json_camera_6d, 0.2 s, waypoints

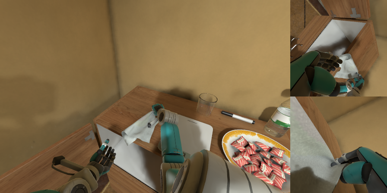R 50 83 629, -1 44 90, -34 -84 42, 0, tips 9 31 80, 13 36 83, 2 36 83, -8 30 80, -18 32 72. L -114 147 373, 31 -63 71, 16 -70 -69, 35, tips 10 -9 82, 14 -53 83, 2 -54 83, -8 -54 80, -18 -55 72. Head -60 33. Camera 1222, 0 -84 -55
{"right": {"position": [0.050, 0.083, 0.629], "rotation": [-0.939, 0.305, -0.160, -0.345, -0.842, 0.415], "gripper": 0.000, "thumb": [0.009, 0.031, 0.080], "index": [0.013, 0.036, 0.083], "middle": [0.002, 0.036, 0.083], "ring": [-0.008, 0.030, 0.080], "little": [-0.018, 0.032, 0.072]}, "left": {"position": [-0.114, 0.147, 0.373], "rotation": [-0.938, -0.326, 0.116, 0.159, -0.705, -0.692], "gripper": 0.035, "thumb": [0.010, -0.009, 0.082], "index": [0.014, -0.053, 0.083], "middle": [0.002, -0.054, 0.083], "ring": [-0.008, -0.054, 0.080], "little": [-0.018, -0.055, 0.072]}, "head": [-1.046, 0.576]}

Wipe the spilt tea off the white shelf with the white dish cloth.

{"right": {"position": [0.053, 0.077, 0.639], "rotation": [-0.942, 0.300, -0.149, -0.335, -0.846, 0.414], "gripper": 0.000, "thumb": [0.012, 0.042, 0.075], "index": [0.013, 0.027, 0.078], "middle": [0.003, 0.032, 0.081], "ring": [-0.008, 0.031, 0.080], "little": [-0.018, 0.032, 0.072]}, "left": {"position": [-0.114, 0.147, 0.373], "rotation": [-0.939, -0.325, 0.117, 0.158, -0.705, -0.691], "gripper": 0.035, "thumb": [0.010, -0.009, 0.082], "index": [0.014, -0.053, 0.083], "middle": [0.002, -0.053, 0.083], "ring": [-0.008, -0.053, 0.080], "little": [-0.018, -0.055, 0.072]}, "head": [-1.046, 0.577]}
